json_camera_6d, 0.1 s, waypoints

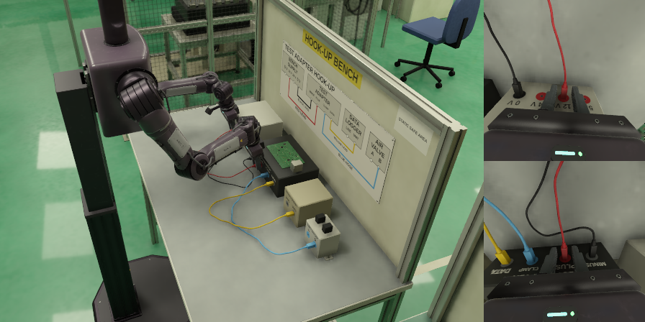R 62 13 1902, 19 73 66, -36 -57 74, 29. L -41 -147 2105, 18 73 66, -36 -58 73, 29. Base. Camera 1237, 0 -79 -61
{"right": {"position": [0.062, 0.013, 1.902], "rotation": [-0.915, 0.375, -0.152, -0.357, -0.574, 0.737], "gripper": 0.029}, "left": {"position": [-0.041, -0.147, 2.105], "rotation": [-0.915, 0.372, -0.155, -0.359, -0.577, 0.733], "gripper": 0.029}, "base": [0.000, 0.000, 0.000]}

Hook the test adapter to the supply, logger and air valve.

{"right": {"position": [0.060, 0.005, 1.895], "rotation": [-0.915, 0.375, -0.151, -0.357, -0.575, 0.736], "gripper": 0.029}, "left": {"position": [-0.043, -0.156, 2.097], "rotation": [-0.911, 0.380, -0.158, -0.367, -0.576, 0.730], "gripper": 0.029}, "base": [0.000, 0.000, 0.000]}
